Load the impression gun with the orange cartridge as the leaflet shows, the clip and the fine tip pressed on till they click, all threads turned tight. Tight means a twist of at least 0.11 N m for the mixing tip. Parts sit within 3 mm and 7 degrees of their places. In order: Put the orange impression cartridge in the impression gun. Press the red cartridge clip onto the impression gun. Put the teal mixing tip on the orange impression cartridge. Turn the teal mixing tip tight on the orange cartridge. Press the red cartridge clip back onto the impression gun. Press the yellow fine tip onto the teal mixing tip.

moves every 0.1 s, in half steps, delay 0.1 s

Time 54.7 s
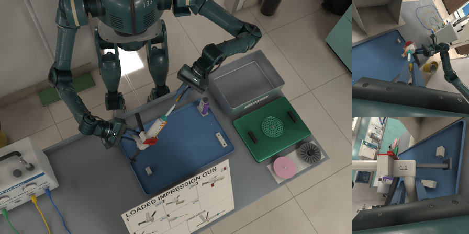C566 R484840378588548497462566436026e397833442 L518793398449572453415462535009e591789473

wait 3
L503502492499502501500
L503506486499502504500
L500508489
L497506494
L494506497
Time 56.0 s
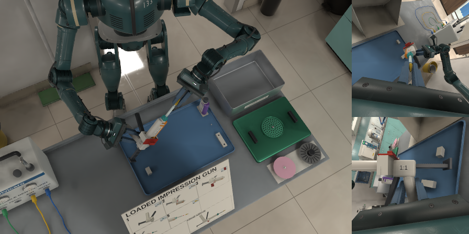C566 R484840378588548497462566436026e397833442 L518795396447571453416461536009e590791473

hold
L499502499
hold
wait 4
L494508497
L490514493
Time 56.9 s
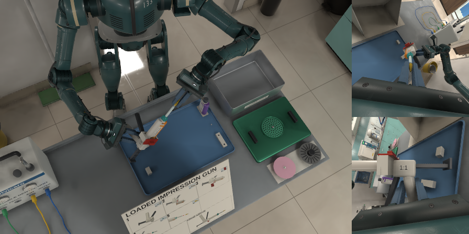C566 R483840378588548497461566436026e397833441 L517796395447571453416461536009e590791472

L487516490
L487518490
L489516494
L493510498
L497502503
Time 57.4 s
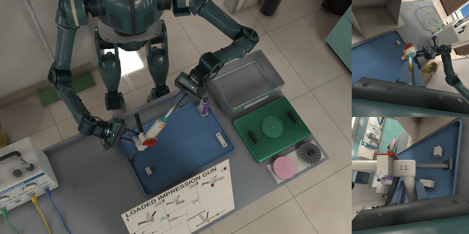C566 R483841378587549496460566437026e397833442 L516798393447570453415461536009e589792471

L503498506
L504494507
L506492509
L504492504
hold
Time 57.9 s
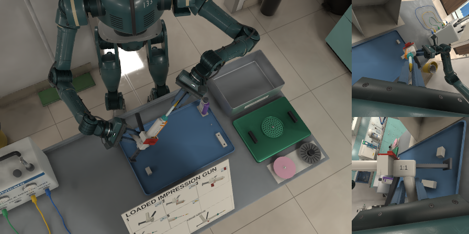C566 R484840378588547497462566435026e397833441 L517797395447571453416461536009e589791472

hold
hold
L501498501
hold
hold
L501498501500500500519
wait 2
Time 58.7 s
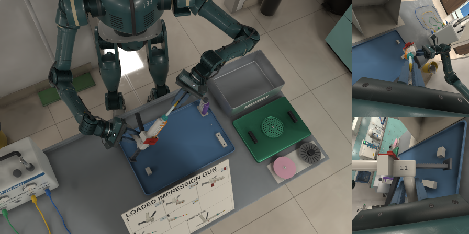C566 R484840378588548497462566435026e397833441 L517797395447571453416461536014e589791472

hold
hold
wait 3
L518476516
R501500499499500501500 L533456529
R506504492494502514500 L526464525
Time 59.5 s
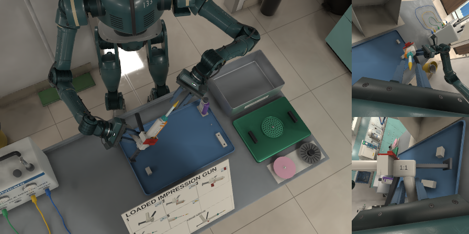C566 R484840378588548497462566436026e397833442 L518795396447571453416460536028e590790473

R512508480491506525500
R517512475488506531500 L499500499
R522514476488506531500
R524512479488506531500 L499500499
R524512479488506531500
